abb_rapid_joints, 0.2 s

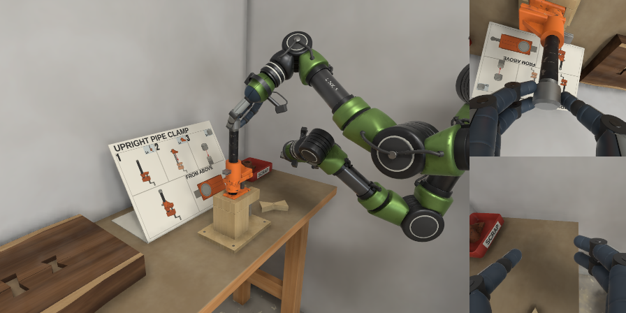R joints 6 9 120 -52 -83 154, 473 -463 160, -27 -80 -53, -95 32 -1, 66, tips 0 -42 146, 12 41 147, -12 41 147. L joints -46 67 60 -53 -104 -76, 689 -242 343, 56 -23 -79, 37 93 -1, 27, tips 0 22 144, 12 -22 146, -12 -21 146. Torso joints 495. Base. Camera 611 558 528, 9 -94 -33, -100 -10 1
T_ROB_R: MoveAbsJ [5.7,8.9,120.3,-51.7,-82.9,154.1], vmax, fine, tool0;
T_ROB_R: g_MoveTo 65.9;
T_ROB_R: Set_thumb [0.0,-42.1,145.6];
T_ROB_R: Set_index [11.5,40.9,146.8];
T_ROB_R: Set_middle [-11.5,41.0,146.5];
T_ROB_L: MoveAbsJ [-46.2,67.2,59.8,-52.8,-103.8,-75.9], vmax, fine, tool0;
T_ROB_L: g_MoveTo 26.7;
T_ROB_L: Set_thumb [0.0,22.4,144.0];
T_ROB_L: Set_index [11.5,-21.8,145.7];
T_ROB_L: Set_middle [-11.5,-21.0,145.8];
Set_torso [495.1];
Set_base [0.0,0.0,0.0];

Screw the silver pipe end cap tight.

T_ROB_R: g_MoveTo 66.4;
T_ROB_R: Set_thumb [0.0,-42.3,145.6];
T_ROB_R: Set_index [11.5,41.8,146.8];
T_ROB_R: Set_middle [-11.5,41.8,146.6];
T_ROB_L: MoveAbsJ [-39.9,60.3,75.1,-31.3,-90.5,-102.0], vmax, fine, tool0;
T_ROB_L: g_MoveTo 12.1;
T_ROB_L: Set_thumb [0.0,3.4,137.0];
T_ROB_L: Set_index [11.5,-6.7,140.9];
T_ROB_L: Set_middle [-11.5,-4.7,140.2];
Set_base [0.0,0.1,0.0];
